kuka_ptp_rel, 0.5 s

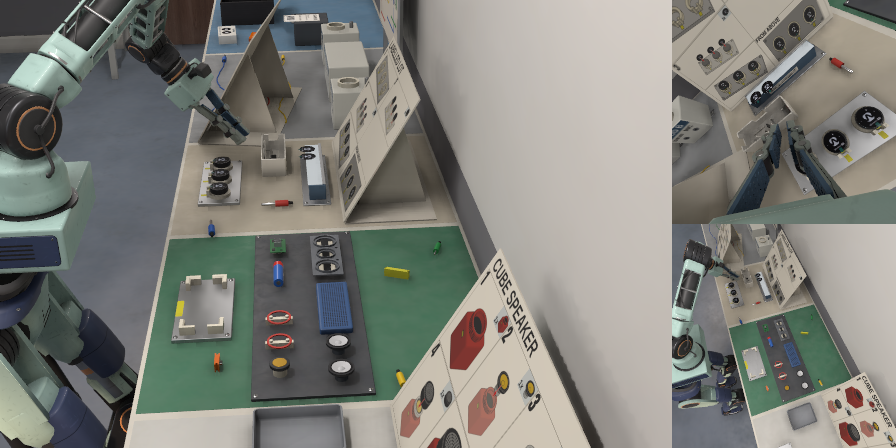R joints -46 55 40 94 -87 68 -25, 356 511 96, 65 0 -76, -33 -90 -28, 13. Torso joints 370. Base. Camera 466 -1456 894, 5 88 -47, 100 -6 -2

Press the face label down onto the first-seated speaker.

PTP_REL {A1 8.05, A2 -0.37, A3 3.17, A4 -3.98, A5 10.54, A6 -6.05, A7 29.44}
